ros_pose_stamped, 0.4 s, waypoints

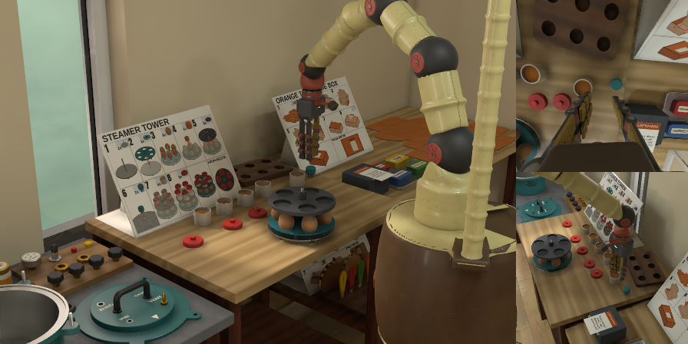R 464 -469 106, 0 1 -100, -37 -93 -1, 42. Base. Camera 75 1824 928, 22 -91 -36, -97 -24 0
pose: {position: {x: 0.4636, y: -0.4686, z: 0.1058}, orientation: {x: -0.982, y: 0.189, z: 0.003, w: 0.004}}
gripper: {position: 0.0425}
base: {forward: 0.0000, left: 0.0000, turn_left: 0.000}

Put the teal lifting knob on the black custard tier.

pose: {position: {x: 0.4687, y: -0.5139, z: 0.0724}, orientation: {x: -0.996, y: 0.091, z: 0.000, w: 0.002}}
base: {forward: 0.0000, left: -0.0002, turn_left: 0.001}
